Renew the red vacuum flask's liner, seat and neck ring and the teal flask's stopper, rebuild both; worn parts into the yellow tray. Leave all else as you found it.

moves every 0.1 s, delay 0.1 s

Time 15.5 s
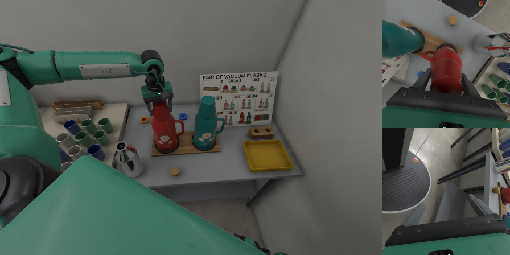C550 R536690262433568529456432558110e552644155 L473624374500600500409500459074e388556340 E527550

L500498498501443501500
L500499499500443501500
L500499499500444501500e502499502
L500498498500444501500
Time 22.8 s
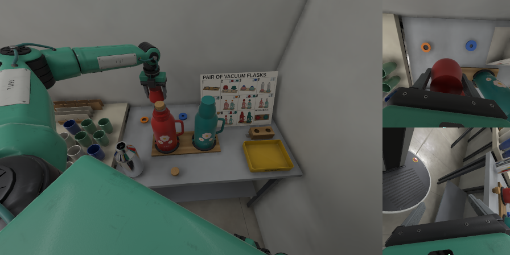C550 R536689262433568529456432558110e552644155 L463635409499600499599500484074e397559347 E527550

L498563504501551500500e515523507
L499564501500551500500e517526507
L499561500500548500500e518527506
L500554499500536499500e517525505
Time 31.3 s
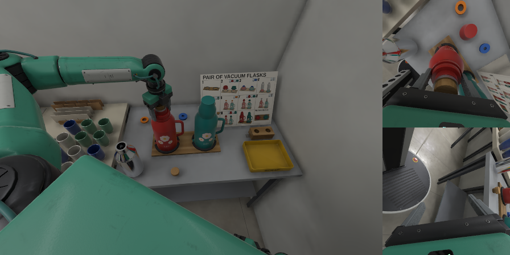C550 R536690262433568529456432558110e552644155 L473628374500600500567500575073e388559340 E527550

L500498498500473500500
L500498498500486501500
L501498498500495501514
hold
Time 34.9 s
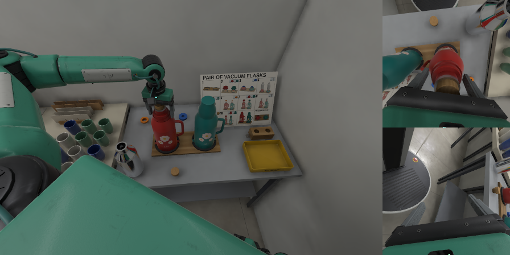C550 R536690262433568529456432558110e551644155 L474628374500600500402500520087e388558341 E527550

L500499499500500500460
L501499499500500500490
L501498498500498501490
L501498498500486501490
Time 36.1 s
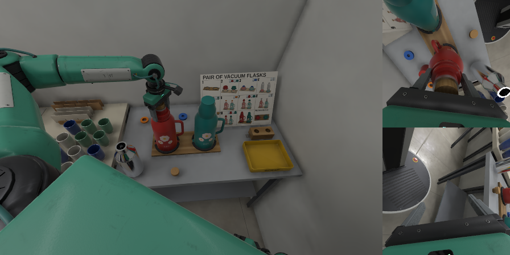C550 R536690262433568529456432558110e551644155 L474627374501600500457501410073e388558340 E527550

L500498498500440501500
L500498498500440501500e501499502
L500498498500440500500
L501498498500441500500
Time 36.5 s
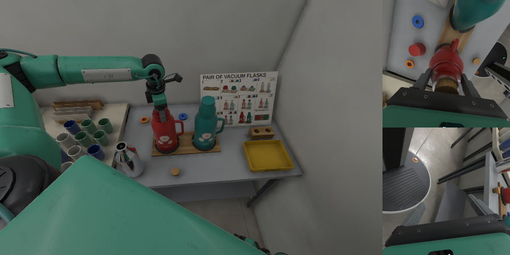C550 R536690262433568529456432558110e551644155 L473627374500600501541500409073e388559340 E527550

L501499498500440500500e501500502
L501499498500441500500
L500499498500440500500
L500499498500440500500e500500501
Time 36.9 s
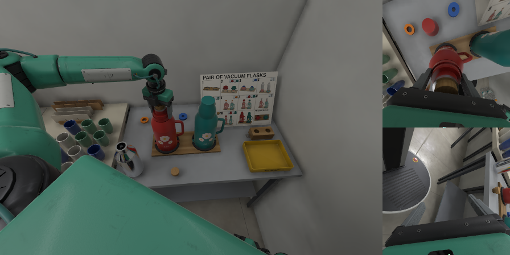C550 R536690262433568529456432558110e551644155 L474627374500600500592500461073e388558340 E527550

L500499498500440500500
L501499498500440500500
L501499498500441500500
L501498498500442501500e501499502
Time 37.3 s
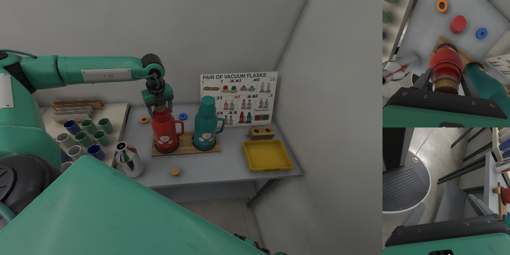C550 R536690262433568529456432558110e551644155 L473627374500600500584500555073e388559340 E527550

L500497498500446500500
L500496498500458500500
L500496498500470500500
L501496499500484500500
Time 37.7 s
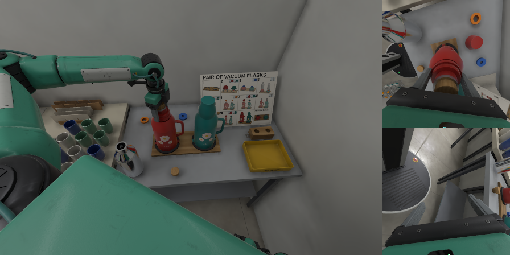C550 R536690262433568529456432558110e551644155 L473626374500600500534500594073e388559340 E527550

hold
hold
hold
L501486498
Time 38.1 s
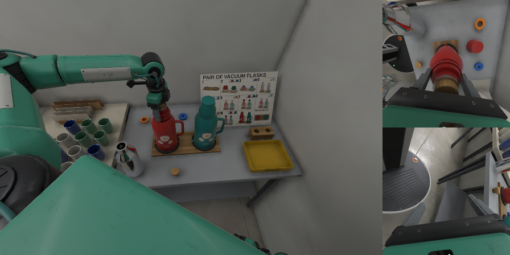C550 R536690262433568529456432558110e551644155 L473626374500600500520500598073e388559340 E527550

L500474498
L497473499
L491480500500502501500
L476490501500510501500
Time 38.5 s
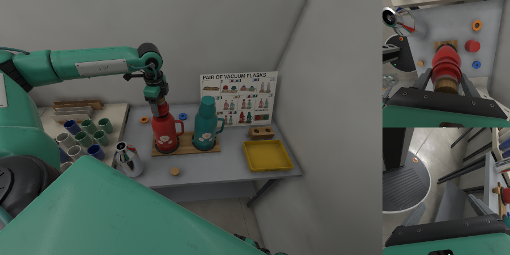C550 R536690262433568529456432558110e551644155 L472617374500600500521500598074e387557339 E527550

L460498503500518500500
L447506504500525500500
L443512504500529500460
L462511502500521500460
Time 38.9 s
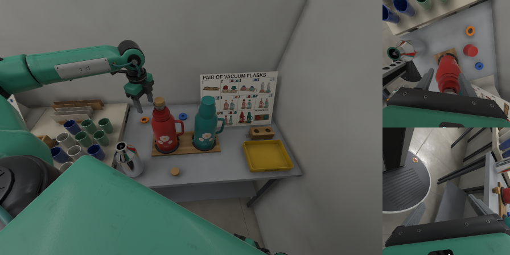C550 R536690262433568529456432558110e551644155 L455618376500600500548500588063e377558330 E527550

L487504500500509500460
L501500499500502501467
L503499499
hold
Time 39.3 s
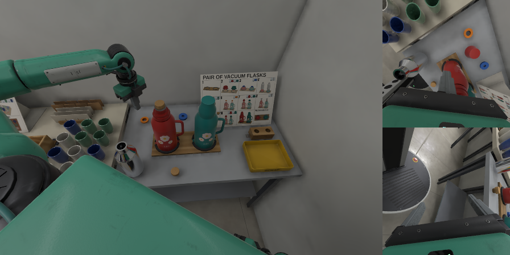C550 R536690262433568529456432558110e551644155 L449620377500600500559500581000e372558324 E527550

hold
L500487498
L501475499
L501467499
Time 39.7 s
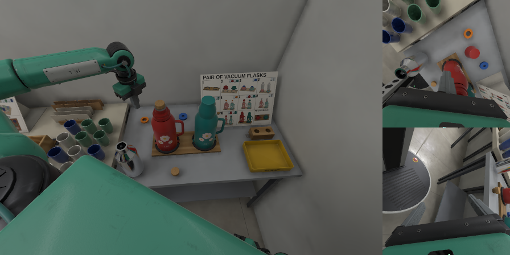C550 R536690262433568529456432558110e552644155 L449619376500600500559500581000e373558324 E527550

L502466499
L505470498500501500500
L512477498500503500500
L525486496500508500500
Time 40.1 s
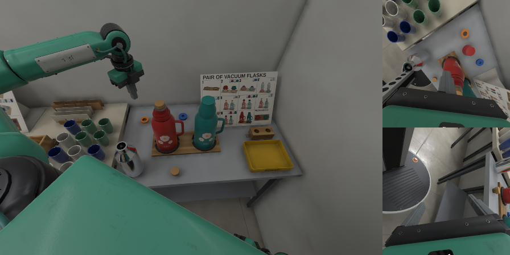C550 R536690262433568529456432558110e552644156 L450605376500600500560500580000e373557325 E527550

L539492495500513500540
L545497494500516500540
L544500493500515500540e528495527
L534502494500510500540e521496520
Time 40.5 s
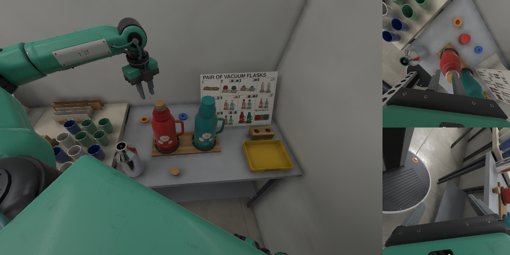C550 R536690262433568529456432558110e551644155 L465602375500600500574500568041e381556334 E527550

L522503496500505500540e514499513
L510502497500502499523e508499506
L504500498e503498502
hold
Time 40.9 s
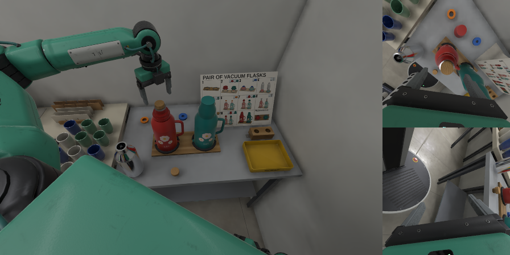C550 R535690262433568529456432558110e551643155 L473604374500600500578500562092e387555340 E527550

hold
hold
L500510500
L500521501
L500529500
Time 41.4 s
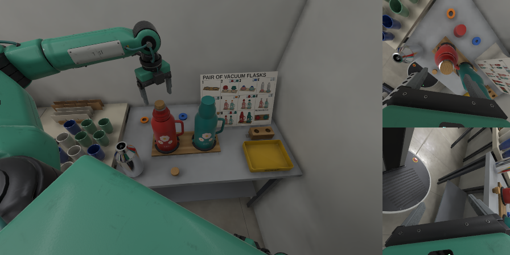C550 R536690262433568529456432558110e551644155 L473605374500600500578500562092e387555340 E527550

L500531499
L501532498
L501532498
L500526499
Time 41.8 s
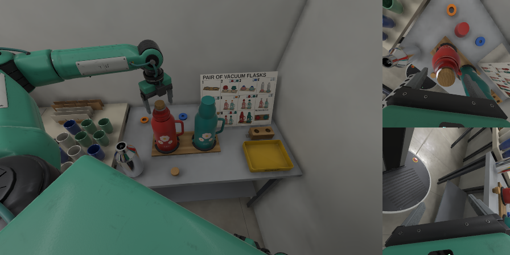C550 R536690262433568529456432558110e551644155 L473617374500600500578500562092e387558340 E527550

L500518499
L500509498
hold
hold
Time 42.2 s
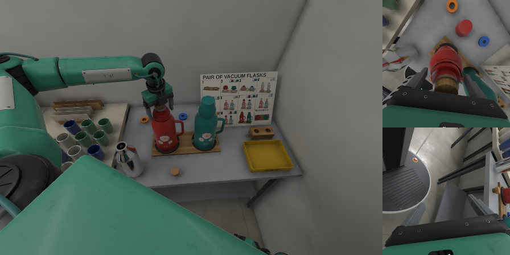C550 R536690262433568529456432558110e551644155 L473627374500600500578500562092e388561340 E527550

hold
L501499499500500501460
L501499499500500501460
L501499499500500500460
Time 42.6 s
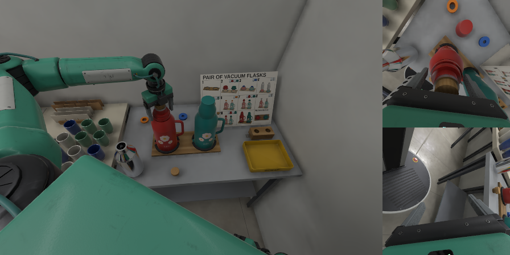C550 R536690262433568529456432558110e551644155 L473627374500600500578500562079e388561340 E527550

L500498499500500500490
L500497499500500500490
L500495499500500500490
L501494499
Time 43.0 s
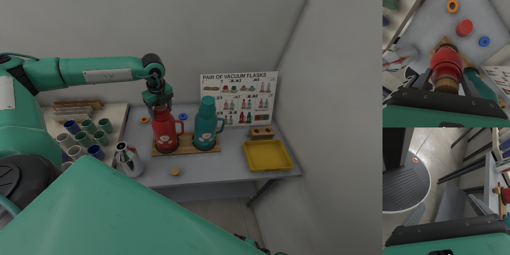C550 R536690262433568529456432558110e551644155 L473627374500600500578501562075e388561340 E527550

hold
L501496498
hold
hold
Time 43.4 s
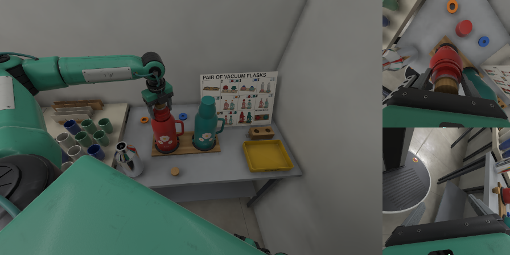C550 R536690262433568529456432558110e551644155 L473626374500600500578501562074e388561340 E527550

hold
hold
L500485499
L500472499
L498467499
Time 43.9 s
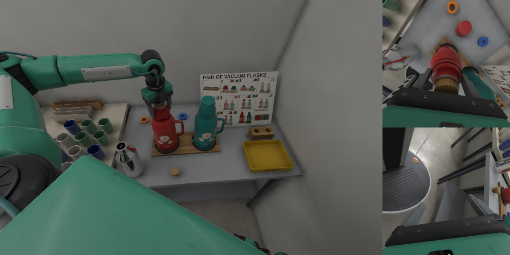C550 R536690262433568529456432558110e551644155 L473622374500600500578500562074e388560340 E527550

L493472499500501500500
L481485500500505500500
L468499501500509500500
L454514502500513500500
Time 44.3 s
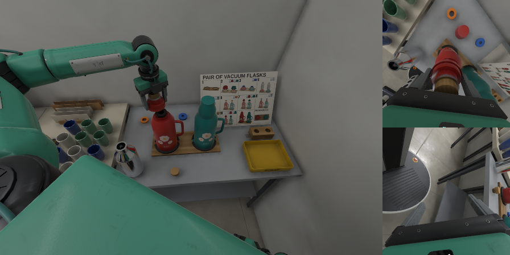C550 R535690262433568529456432558110e551644155 L468614375500600500581500558074e384558338 E527550

L447525503500517500500
L448536503500519500500
L453544502500519500500
L462552502501520500500
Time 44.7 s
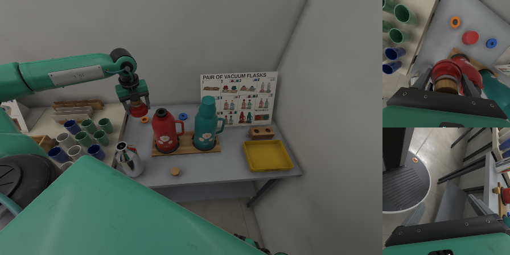C550 R536690262433568529456432558110e552644156 L447626377500600499593500537074e373560325 E527550

L470557501501520500500
L479561500501520500500
L485562500500519500500e506507509
L490564500500519500500e511508515
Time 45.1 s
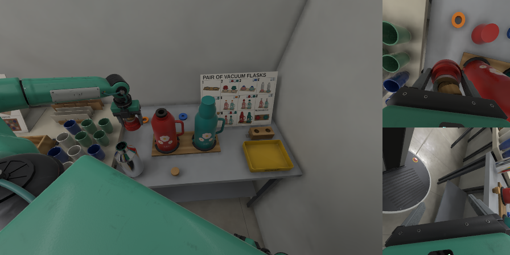C550 R536690262433568529456432558110e552644156 L435651378500600500600500509074e370562320 E527550

L494562500501518500500
L497555498501513500500
L499545498501508500500
L500532498
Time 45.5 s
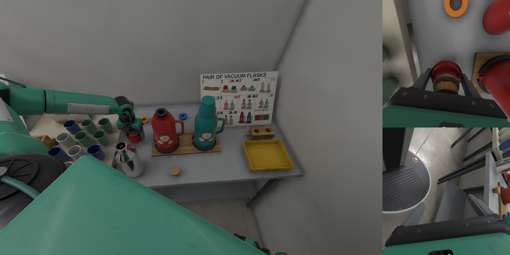C550 R536689262433568529456432558110e552644155 L433674378500600499599500488074e375567327 E527550

L500520499
L501508499
hold
hold
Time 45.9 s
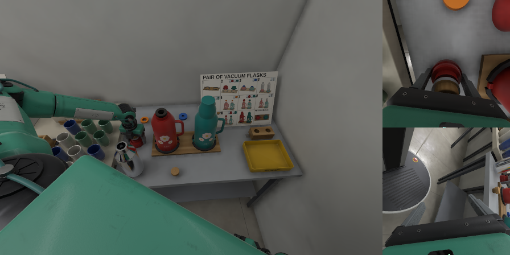C550 R536689262433568529456432558110e551644155 L432684378500600500599500485075e378570330 E527550

hold
L500499499
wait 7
L500499499500500500510
L500499499500500500505
hold
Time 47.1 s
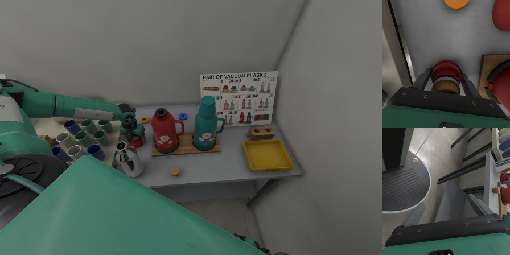C550 R536689262433568529456432558110e551644156 L432684378500600500599500485082e378570330 E527550

hold
L501495499
L502484499
L501471499
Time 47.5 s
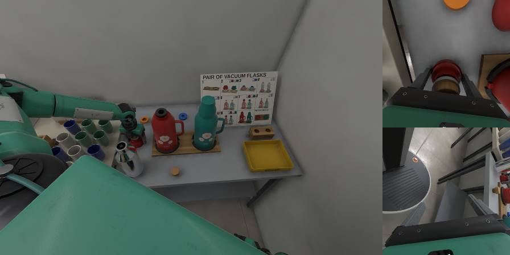C550 R536689262433568529456432558110e551644155 L432683378500600500599500485079e378570330 E527550

L501460499
L501453499500501500500
L501449499500505500500
L503446499500512500500
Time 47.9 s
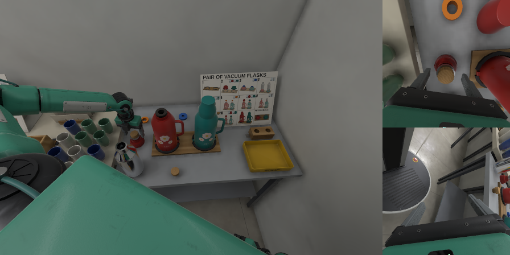C550 R536689262433568529456432558110e552644155 L433669378500600500599500484079e373566325 E527550

L510440499499528500500
L518438497499542500485
L530440496499549500500
L541445495499551500500
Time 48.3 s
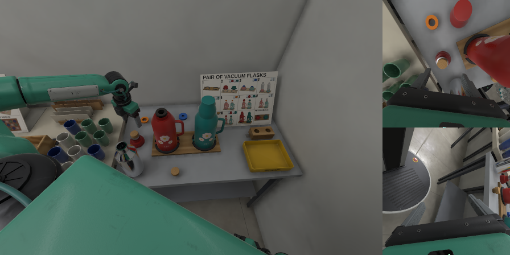C550 R536689262433568529456432558110e552644156 L438642377500600500582500442067e369561320 E527550

L552456495499550500500e520496528
L558464494500550500500e528494535
L558472494500546500500
L552477494499539500500
